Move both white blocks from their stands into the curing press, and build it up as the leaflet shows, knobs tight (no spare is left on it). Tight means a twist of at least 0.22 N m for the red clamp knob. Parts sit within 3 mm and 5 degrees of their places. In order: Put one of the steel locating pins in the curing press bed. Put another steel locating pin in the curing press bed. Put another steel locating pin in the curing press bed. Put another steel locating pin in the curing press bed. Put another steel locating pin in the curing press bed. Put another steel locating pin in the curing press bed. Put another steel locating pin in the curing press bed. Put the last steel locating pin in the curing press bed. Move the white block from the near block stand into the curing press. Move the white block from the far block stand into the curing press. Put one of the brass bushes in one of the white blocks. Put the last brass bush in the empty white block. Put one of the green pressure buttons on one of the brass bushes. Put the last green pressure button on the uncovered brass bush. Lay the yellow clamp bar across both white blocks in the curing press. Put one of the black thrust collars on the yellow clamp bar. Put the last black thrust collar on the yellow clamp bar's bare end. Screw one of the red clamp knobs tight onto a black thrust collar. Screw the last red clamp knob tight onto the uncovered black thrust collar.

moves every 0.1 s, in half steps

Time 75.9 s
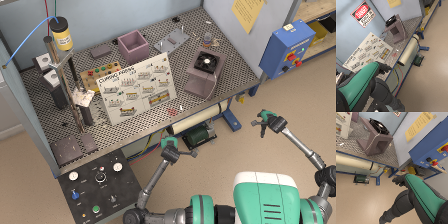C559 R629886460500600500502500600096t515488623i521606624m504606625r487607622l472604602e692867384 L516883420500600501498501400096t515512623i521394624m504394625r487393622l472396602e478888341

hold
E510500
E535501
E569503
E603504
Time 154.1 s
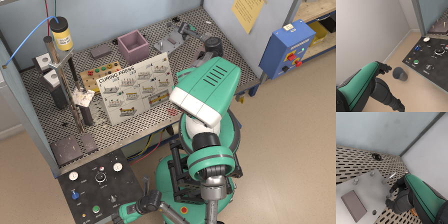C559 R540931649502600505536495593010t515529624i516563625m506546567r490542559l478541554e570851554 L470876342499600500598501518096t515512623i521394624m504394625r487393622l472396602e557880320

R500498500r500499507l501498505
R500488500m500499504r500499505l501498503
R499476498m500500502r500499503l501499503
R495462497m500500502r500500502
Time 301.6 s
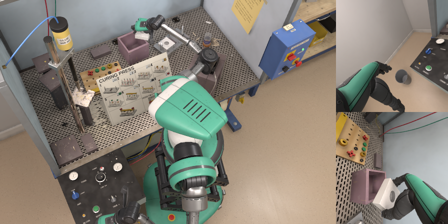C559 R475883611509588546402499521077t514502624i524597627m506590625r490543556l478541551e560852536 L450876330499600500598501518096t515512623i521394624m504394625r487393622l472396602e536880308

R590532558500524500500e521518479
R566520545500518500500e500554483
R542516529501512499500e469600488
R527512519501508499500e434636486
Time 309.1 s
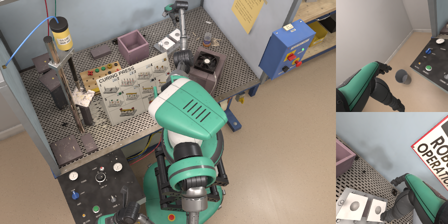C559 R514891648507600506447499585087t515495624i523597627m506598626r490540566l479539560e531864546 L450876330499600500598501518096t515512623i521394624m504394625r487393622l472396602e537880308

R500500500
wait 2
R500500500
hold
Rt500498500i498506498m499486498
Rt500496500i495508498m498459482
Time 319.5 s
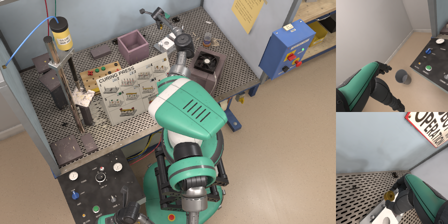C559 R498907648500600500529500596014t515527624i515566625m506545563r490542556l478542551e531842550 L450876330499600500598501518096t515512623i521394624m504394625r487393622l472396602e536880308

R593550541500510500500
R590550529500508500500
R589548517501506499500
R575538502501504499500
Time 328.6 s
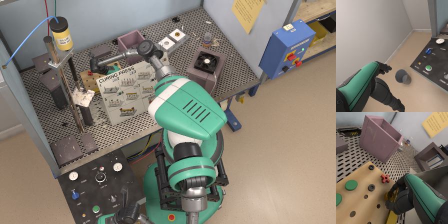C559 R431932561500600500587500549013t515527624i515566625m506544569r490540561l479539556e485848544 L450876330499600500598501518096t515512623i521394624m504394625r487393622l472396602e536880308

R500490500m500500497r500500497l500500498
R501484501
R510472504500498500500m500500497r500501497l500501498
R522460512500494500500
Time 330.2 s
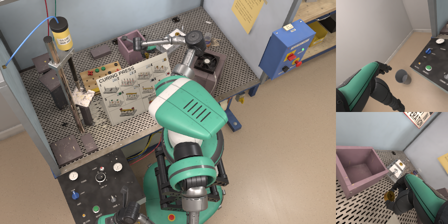C559 R481907591500600499548500588014t515527624i515566625m506545563r490542556l478541551e546830545 L450876330499600500598501518096t515512623i521394624m504394625r487393622l472396602e537880308

R590490566500468500500e577486456
R588494571500468500500e567490457
R584498572501468501500
R581508577501468501500
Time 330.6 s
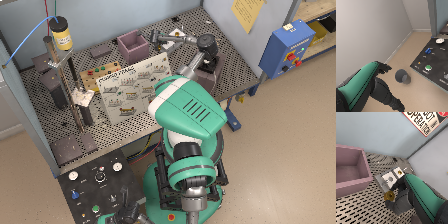C559 R497906603500600499530501595014t515527624i515566625m506545563r490542556l478541551e560828537 L450876330499600500598501518096t515512623i521394624m504394625r487393622l472396602e536880308

R571518582500470500500
R560528584500472500500e491498506
R538540583501476501500e473506521
R520546575503482500500
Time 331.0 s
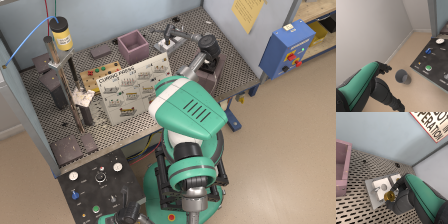C559 R511912621500600499508501600014t515527624i515566625m506545563r490542556l478541551e559828537 L450876330499600500598501518096t515512623i521394624m504394625r487393622l472396602e536880308

R499546557503490500500
R490540541501494499500
R486530525
R487520515
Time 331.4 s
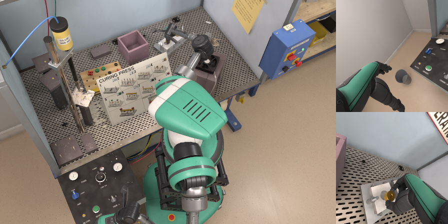C559 R510920631500600499502501600014t515527624i515566625m506545563r490542556l478541551e553835542 L450876330499600500598501518096t515512623i521394624m504394625r487393622l472396602e536880308

R491510508501500501500
R496504504
hold
hold
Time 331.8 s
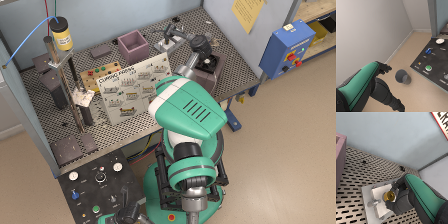C559 R509922632500600500501500600014t515527624i515566625m506545563r490542556l478541551e551836543 L450876330499600500598501518096t515512623i521394624m504394625r487393622l472396602e536880308

hold
R496504499
R496506499
R499508499
R503508500
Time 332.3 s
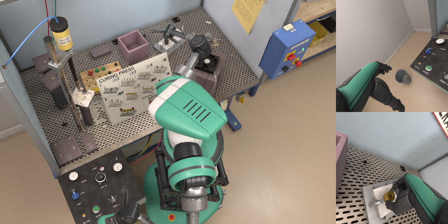C559 R509923632500600500502500600014t515527624i515566625m506545563r490542556l478541551e551836543 L450876330499600500598501518096t515512623i521394624m504394625r487393622l472396602e536880308

R503508500
R503506500
hold
hold
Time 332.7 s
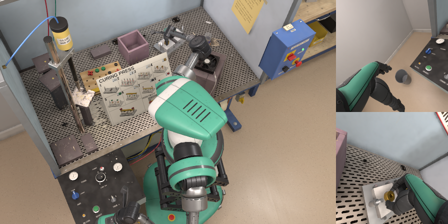C559 R509925632500600500502500600014t515527624i515566625m506545563r490542556l478541551e550837543 L450876330499600500598501518096t515512623i521394624m504394625r487393622l472396602e536880308

hold
R500502500t503517496r500501500
R499506501t502513497i502488497
Rt501504499i501496499r499500500
Rt499500500i500501500r500499500
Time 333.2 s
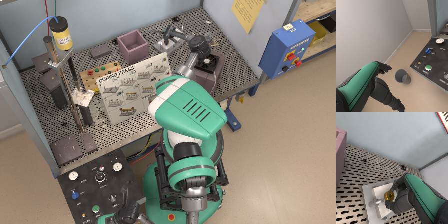C559 R509925632500600500502500600014t515526624i515566625m506545563r490543556l478541551e550837544 L450876330499600500598501518096t515512623i521394624m504394625r487393622l472396602e536880308

Rt500499500i500501500
Rt500498500i500502500
Rt500497500i500502500
Rt500494500i500506500m500500502r500500501l500499501
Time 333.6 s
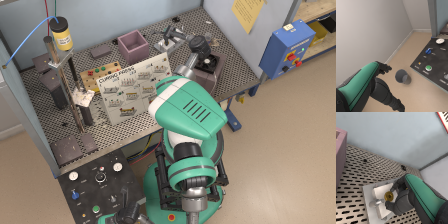C559 R509925632500600500502500600017t515524624i515568625m506545563r490542556l478541551e550837544 L450876330499600500598501518096t515512623i521394624m504394625r487393622l472396602e536880308

Rt500493500i500507500m500499506r500499502l501498503
Rt500494500i500507500m500500506r500499506l500499505
Rt500495500i500505500m500500506r500499504l500499504
R500500500t500497500m500500505
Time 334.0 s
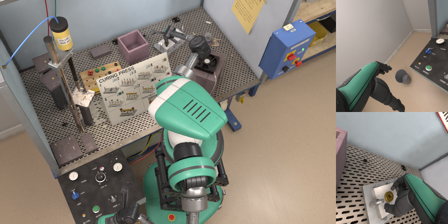C559 R509925632500600500502500600027t515518624i515576625m506544570r490541561l478540555e550837544 L450876330499600500598501518096t515512623i521394624m504394625r487393622l472396602e536880308

R500490500m500499504r500500502l501500502
R500480500t500503500i500499500m500500503r500499505l501500504
R500474500t501510499i501492499m499500500r500500503l501500502
R500474500t501516498i501486498m500500497r500501498l500501498
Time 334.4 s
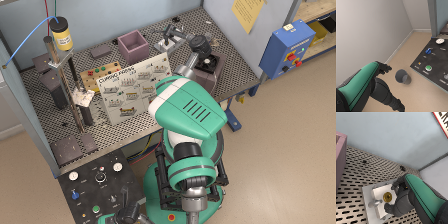C559 R509922632500600500502500600024t515520624i515574625m506544574r490540565l479539559e551836543 L450876330499600500598501518096t515512623i521394624m504394625r487393622l472396602e536880308

R500484500t500501500i500499500m500500501r500500501l500500501
Rt499494501i499505501
R500500500m500500502r500500502l500500502
Rr500500501l500500501
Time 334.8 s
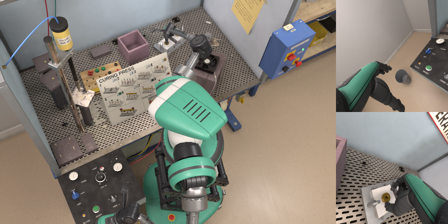C559 R509920632500600500502500600023t515520624i515574625m506544574r490540566l479539559e551835543 L450876330499600500598501518096t515512623i521394624m504394625r487393622l472396602e536880308

hold
Rt501498500i500502500
Rt501492501i500508501
Rt501484501i500520501
Rt500476500i500523500
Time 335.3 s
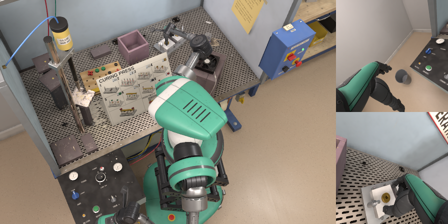C559 R509920632500600500502500600037t515512625i515584627m506543574r490540566l479539560e551835543 L450876330499600500598501518096t515512623i521394624m504394625r487393622l472396602e536880308

Rt500480499i500521498
Rt500485497i501512497
Rt500492498
Ri500503499
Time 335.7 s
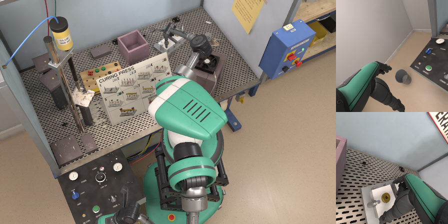C559 R509920632500600500502500600070t515489623i516603625m506543574r490540566l479539560e551835543 L450876330499600500598501518096t515512623i521394624m504394625r487393622l472396602e536880308

hold
hold
hold
R493478496t500510502i500494502
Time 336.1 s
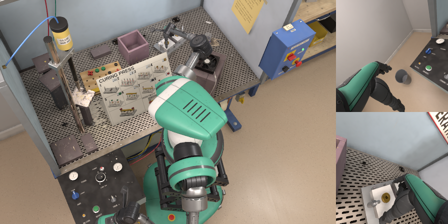C559 R509920632500600500502500600072t515488623i515605624m506543574r490540566l479539560e551835543 L450876330499600500598501518096t515512623i521394624m504394625r487393622l472396602e536880308

R483458491t500516502i500489502
R462440481500496500500t500515499i500488501
R441434468500494500500t500510495i500489497
R421436459500492500500t500509488i500490491
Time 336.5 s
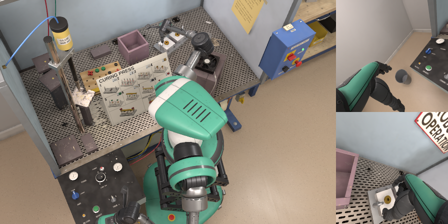C559 R500908627500600500499500600045t515507621i515589624m506543574r490540566l479539560e552830542 L450876330499600500598501518096t515512623i521394624m504394625r487393622l472396602e536880308

R413446456500490500500t500510484i500488484e494482500
R407456453500490500500t501509487i501490485
R404462451500490500500i501491491
R400468449500490500500t500504498i500497498
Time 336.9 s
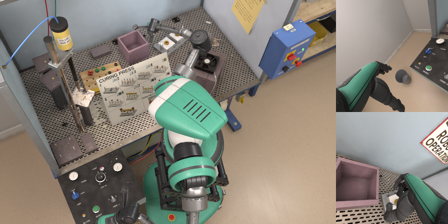C559 R481899618500600501492499600027t516517607i516575608m506543574r490540566l479539560e550826542 L450876330499600500598501518096t515512623i521394624m504394625r487393622l472396602e536880308

R399474448500490500500t500504500i500499500
R399482448499490501500t500504499i500498499r500500499l500500499
R400486449499488501500t500501500i500498500r499500500l501500500
R399492448500488500500i500498500
